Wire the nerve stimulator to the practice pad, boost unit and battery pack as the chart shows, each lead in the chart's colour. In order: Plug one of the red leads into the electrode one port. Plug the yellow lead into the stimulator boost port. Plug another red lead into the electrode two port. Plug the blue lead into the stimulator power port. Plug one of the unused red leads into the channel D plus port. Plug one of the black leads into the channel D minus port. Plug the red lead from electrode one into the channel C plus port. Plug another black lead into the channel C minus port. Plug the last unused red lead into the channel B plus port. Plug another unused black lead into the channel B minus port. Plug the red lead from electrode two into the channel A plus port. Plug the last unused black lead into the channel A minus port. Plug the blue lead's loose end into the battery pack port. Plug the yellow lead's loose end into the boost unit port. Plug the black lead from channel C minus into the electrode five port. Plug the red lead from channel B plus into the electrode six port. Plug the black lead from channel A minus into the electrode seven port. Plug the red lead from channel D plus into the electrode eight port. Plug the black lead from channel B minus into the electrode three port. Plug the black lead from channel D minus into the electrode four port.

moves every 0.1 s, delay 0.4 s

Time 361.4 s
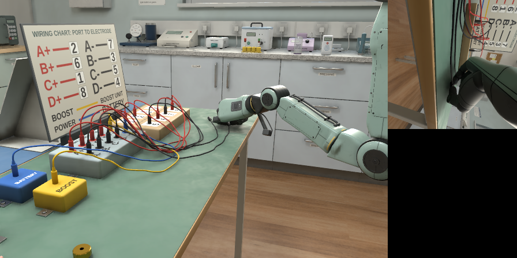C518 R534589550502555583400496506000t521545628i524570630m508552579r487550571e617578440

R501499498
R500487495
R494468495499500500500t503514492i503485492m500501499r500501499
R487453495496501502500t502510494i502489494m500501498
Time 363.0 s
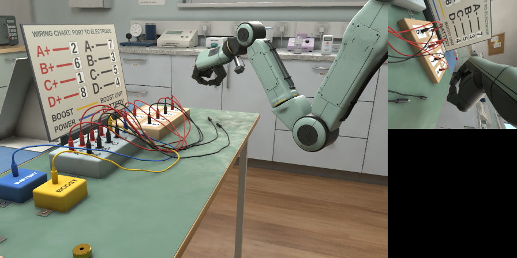C518 R514553549502580560403487521000t522548628i525564630m508552588r487549579e586572471

R501502499501499500500t501501499i501499500m500500497
R503507497504495499500t501498499i500503500m500500501r500500499
R506513495507490498500t500491501i499510501m500500506r500500504
R510522493511485498500t500487502i498513501m499500507r500500507
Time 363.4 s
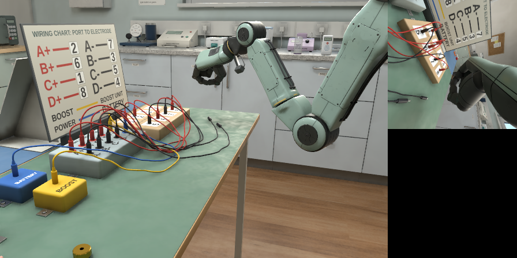C518 R514553549502580560403487521000t522549628i525562629m508552583r487549574e586572471

R513529492514481497500t500490501m499500506
R514531492515480497500m500500503r500500503
R513530492514481497500
R512533493512484497500
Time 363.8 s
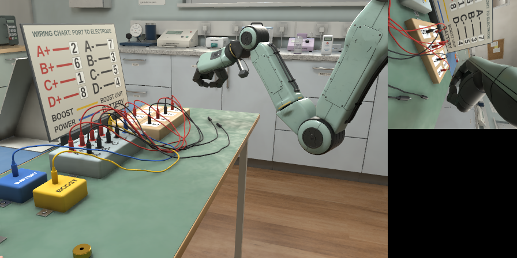C518 R515556548497575566401487509000t522543628i525569630m508552585r487549575e594576465

R511537494508488498500
R508536495505493499500t500501500
R504530498
R501520499
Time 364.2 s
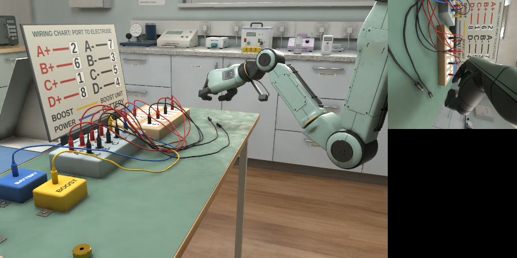C518 R520569545479560577403493478009t522536628i524577631m508552589r487549579e608578451

R500509499i500499500
hold
hold
hold
